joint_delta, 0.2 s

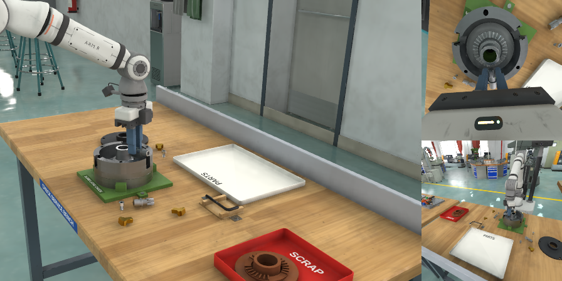R joints -6 16 102 0 62 -118, 552 49 106, 0 0 -100, 83 56 0, 17. Torso joints 347. Camera 98 -1075 580, 49 80 -35, 86 -51 4

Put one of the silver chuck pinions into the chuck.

R500504506500489500483
